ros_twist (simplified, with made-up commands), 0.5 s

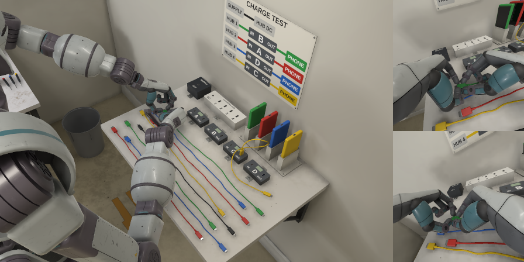R 624 246 834, 13 82 -56, 99 -13 3, 0, tips 26 43 153, 24 74 155, 9 54 84. L 631 275 826, -1 -35 -94, -100 2 0, 4, tips 24 -41 133, 27 -73 136, 9 -56 78. Base. Camera 73 -696 1882, 41 55 -73, 80 -60 0

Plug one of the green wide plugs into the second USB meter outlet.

right_twist: {linear: {x: 0.000, y: 0.000, z: 0.000}, angular: {x: 0.00, y: 0.00, z: 0.00}}
right_gripper: {position: 0.001}
right_thumb: {thumb_x: 0.000, thumb_y: 0.000, thumb_z: 0.000}
right_index: {index_x: 0.000, index_y: 0.000, index_z: 0.000}
right_middle: {middle_x: 0.000, middle_y: 0.000, middle_z: 0.000}
left_twist: {linear: {x: 0.000, y: 0.000, z: 0.000}, angular: {x: 0.00, y: 0.00, z: 0.00}}
left_gripper: {position: 0.017}
left_thumb: {thumb_x: 0.000, thumb_y: 0.015, thumb_z: -0.001}
left_index: {index_x: -0.002, index_y: -0.018, index_z: -0.002}
left_middle: {middle_x: 0.000, middle_y: 0.001, middle_z: 0.018}
cmd_vel: {linear: {x: 0.000, y: 0.000}, angular: {z: 0.000}}
